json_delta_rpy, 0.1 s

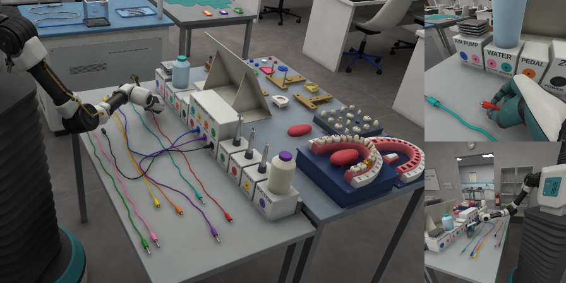R 524 -402 27, 36 47 -81, 79 -61 1, 1, tips 16 35 124, 16 57 125, 7 44 66, -10 41 57, -21 40 52. Base. Camera -1025 -1059 1022, 80 18 -57, 28 -96 9

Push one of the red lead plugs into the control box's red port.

{"arm": {"position": {"x": -6.5, "y": -7.8, "z": 10.0}, "rotation": {"roll": 0.0, "pitch": 0.0, "yaw": -3.2}, "grip": 0.00, "thumb": {"thumb_x": -0.1, "thumb_y": -4.5, "thumb_z": 2.5}, "index": {"index_x": -1.0, "index_y": 5.0, "index_z": 2.5}}}
